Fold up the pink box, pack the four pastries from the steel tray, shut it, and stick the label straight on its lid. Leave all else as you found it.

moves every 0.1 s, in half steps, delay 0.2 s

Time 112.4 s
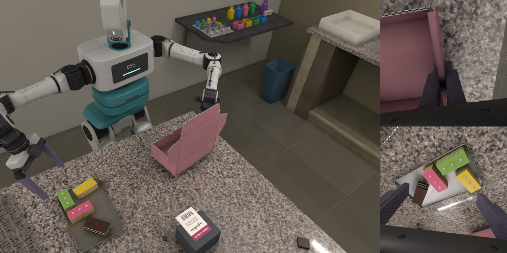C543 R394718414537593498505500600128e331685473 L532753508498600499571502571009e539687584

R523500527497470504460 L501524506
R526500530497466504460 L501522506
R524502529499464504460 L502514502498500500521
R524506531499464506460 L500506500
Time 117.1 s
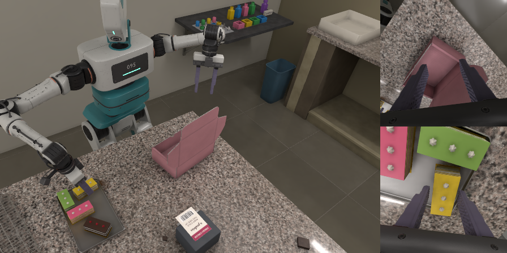C543 R411756434518597519428500570053e338688467 L528698531495597475600505498060e543667613

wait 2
R500500500500500500497
hold
R500500500500500500497
hold
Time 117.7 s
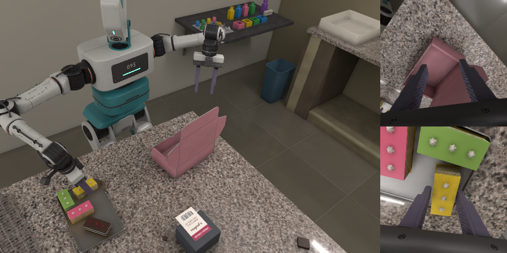C543 R411756434518597519428500570047e338688467 L528698531495597475600505498060e543667613

R500500500500500500497
hold
R500500500500500500497
hold
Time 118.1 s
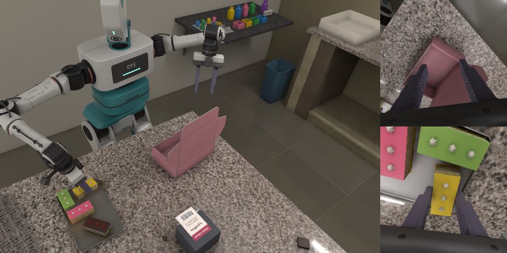C543 R411756434518597519428500570042e338688467 L528698531495597475600505498060e543667613

R500500500500500500497
R500500500500500500497
R500500500500500500497
R500500500500500500497
R500500500500500500497
R500492500500500500497
R502456500500500500497
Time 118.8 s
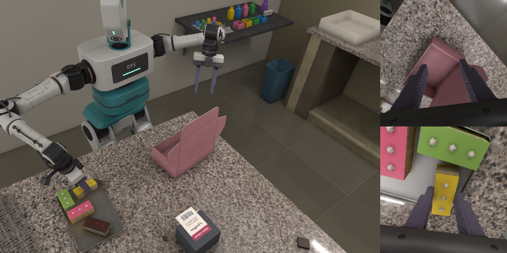C543 R411756434518597519428500570037e338688467 L528698531495597475600505498060e543667613

R508418503500500500497
R526408514500500500497
R547422526500500498497
R566448537498500498497e533484480 Le500502500
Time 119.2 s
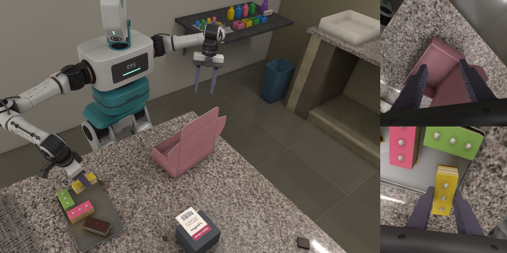C543 R413741436518597518428500570035e340686466 L528698531495597475600505498060e543667613

R581470545498500498497e541484477
R588480550498500498497e550490474
R590486550498500498497e556488475
R591488548498500498497 Le498494502
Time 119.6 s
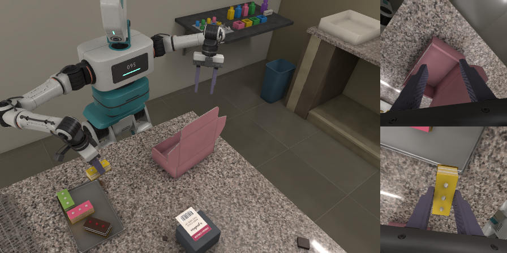C543 R428733443519597517428502570035e346684462 L528698531495597475600505498060e543667613

R588486550499500496497
R588488550499500496497
R588490550499500496497 L500500500
R590492550499502496497
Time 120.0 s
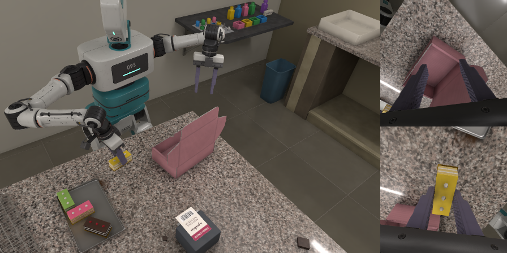C543 R450730456521597515428505570034e363681456 L528698531495597476600505498060e543667614

R588496550498502498497
R588500550498500498500
R590502550499500496497e581488500
R591504548497500496500e582490505
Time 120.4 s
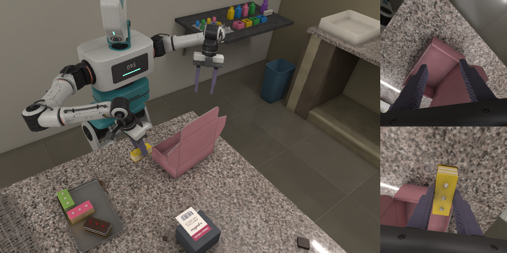C543 R467729465522596514429506570034e376679453 L528698531495597476600505498060e543667614

R589504548497500496500e585490511
R588506550499500496497
R588506550499502496500
R588510550
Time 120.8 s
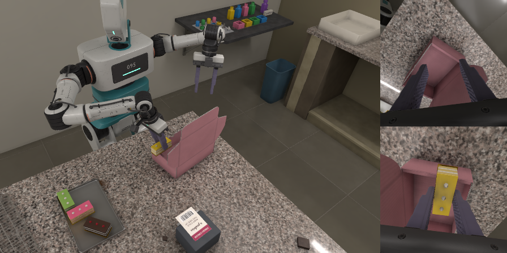C543 R487731476524596512429509570034e395677454 L528698531495597476600505498060e543666614

R587520548496500497500 L500500500
R579540543e571512531
R570560537498500498497e559518530
R558574532
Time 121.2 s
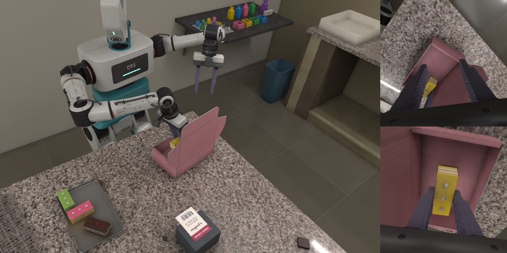C543 R507734487526596511430511570034e415678460 L528698531495597475600505498060e543667614

R547580526
R536568519
R524552513500500498515
R511526506
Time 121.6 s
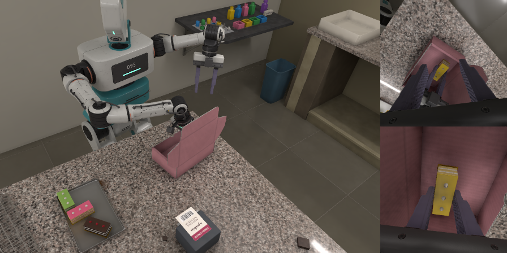C543 R519750494526596510430511570034e428684467 L528698531495597476600505498060e543666614

R504508503
hold
hold
R498500498
